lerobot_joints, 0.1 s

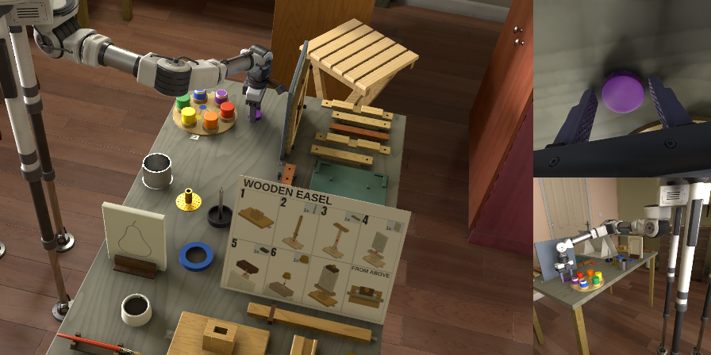R joints 40 89 -105 82 91 -74 66, 823 -5 15, 1 0 -100, -42 -91 0, 58. Torso joints 626. Base. Camera 397 -1685 1452, 20 68 -71, 98 -20 8
{"j1.pos": 40.3, "j2.pos": 89.3, "j3.pos": -105.4, "j4.pos": 81.6, "j5.pos": 91.1, "j6.pos": -74.4, "j7.pos": 66.4, "grip.pos": 53, "t1.pos": 625.5, "forward.pos": 0.0, "left.pos": 0.0, "turn_left.pos": 0.0}

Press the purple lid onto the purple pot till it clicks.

{"j1.pos": 40.3, "j2.pos": 89.3, "j3.pos": -105.4, "j4.pos": 81.6, "j5.pos": 91.1, "j6.pos": -74.4, "j7.pos": 66.4, "grip.pos": 31, "t1.pos": 625.5, "forward.pos": 0.2, "left.pos": 0.0, "turn_left.pos": 0.0}
